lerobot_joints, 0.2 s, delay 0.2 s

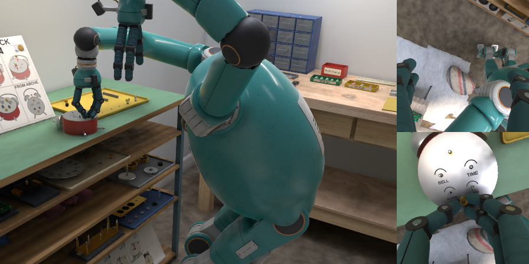R joints 123 46 -68 100 99 -98 -150, 483 -25 71, 1 0 -100, -62 -78 0, 5, tips 0 -11 145, 12 13 147, -12 8 147. L joints 78 145 -8 107 -31 115 -63, 248 362 328, 0 0 -100, 0 -100 0, 126, tips 0 75 145, 12 -74 147, -12 -74 147. Torso joints 329. Base. Camera 14 1334 559, 8 -93 -36, -99 -11 6
{"right_j1.pos": 122.7, "right_j2.pos": 46.4, "right_j3.pos": -67.8, "right_j4.pos": 99.5, "right_j5.pos": 98.7, "right_j6.pos": -98.2, "right_j7.pos": -150.0, "right_grip.pos": 4, "right_thumb_x.pos": 0.0, "right_thumb_y.pos": -11.2, "right_thumb_z.pos": 145.4, "right_index_x.pos": 11.5, "right_index_y.pos": 13.0, "right_index_z.pos": 146.7, "right_middle_x.pos": -11.5, "right_middle_y.pos": 8.2, "right_middle_z.pos": 146.8, "left_j1.pos": 78.0, "left_j2.pos": 144.6, "left_j3.pos": -7.9, "left_j4.pos": 107.4, "left_j5.pos": -31.5, "left_j6.pos": 115.0, "left_j7.pos": -63.4, "left_grip.pos": 100, "left_thumb_x.pos": 0.0, "left_thumb_y.pos": 75.1, "left_thumb_z.pos": 145.4, "left_index_x.pos": 11.5, "left_index_y.pos": -74.1, "left_index_z.pos": 146.5, "left_middle_x.pos": -11.5, "left_middle_y.pos": -74.1, "left_middle_z.pos": 146.5, "t1.pos": 329.4, "forward.pos": 0.0, "left.pos": 0.0, "turn_left.pos": 0.0}

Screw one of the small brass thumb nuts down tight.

{"right_j1.pos": 122.6, "right_j2.pos": 46.3, "right_j3.pos": -67.8, "right_j4.pos": 99.5, "right_j5.pos": 98.7, "right_j6.pos": -98.2, "right_j7.pos": -150.1, "right_grip.pos": 0, "right_thumb_x.pos": 0.0, "right_thumb_y.pos": 18.5, "right_thumb_z.pos": 126.4, "right_index_x.pos": 11.5, "right_index_y.pos": -14.0, "right_index_z.pos": 133.4, "right_middle_x.pos": -11.5, "right_middle_y.pos": -15.6, "right_middle_z.pos": 133.6, "left_j1.pos": 78.0, "left_j2.pos": 144.6, "left_j3.pos": -7.9, "left_j4.pos": 107.4, "left_j5.pos": -31.5, "left_j6.pos": 115.0, "left_j7.pos": -63.4, "left_grip.pos": 100, "left_thumb_x.pos": 0.0, "left_thumb_y.pos": 75.1, "left_thumb_z.pos": 145.4, "left_index_x.pos": 11.5, "left_index_y.pos": -74.1, "left_index_z.pos": 146.5, "left_middle_x.pos": -11.5, "left_middle_y.pos": -74.1, "left_middle_z.pos": 146.5, "t1.pos": 329.4, "forward.pos": -0.1, "left.pos": 0.0, "turn_left.pos": 0.0}
